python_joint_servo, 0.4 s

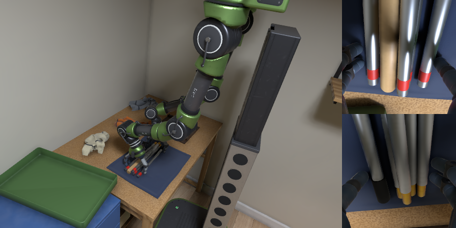R joints -27 2 66 21 -100 32, 339 -52 26, 4 0 -100, 99 -13 4, 86, tips 0 -52 145, 12 51 146, -12 51 147. L joints -13 4 62 3 -106 5, 370 150 22, 0 0 -100, -99 14 0, 98, tips 0 58 146, 12 -57 147, -12 -57 147. Torso joints 845. Base. Camera -34 956 939, 25 -81 -52, -92 -37 13
right.servo_j([-0.465, 0.038, 1.156, 0.359, -1.749, 0.562])
right.gripper.move(0.086)
right.move_thumb(0.000, -0.052, 0.145)
right.move_index(0.012, 0.051, 0.146)
right.move_middle(-0.012, 0.051, 0.147)
left.servo_j([-0.223, 0.077, 1.089, 0.057, -1.856, 0.083])
left.gripper.move(0.098)
left.move_thumb(0.000, 0.058, 0.146)
left.move_index(0.012, -0.057, 0.147)
left.move_middle(-0.012, -0.057, 0.147)
torso.move(0.845)
base.move(0.000, 0.000, 0.000)

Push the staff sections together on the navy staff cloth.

right.servo_j([-0.464, 0.041, 1.147, 0.358, -1.743, 0.559])
right.move_index(0.012, 0.052, 0.147)
left.servo_j([-0.224, 0.079, 1.081, 0.057, -1.849, 0.084])
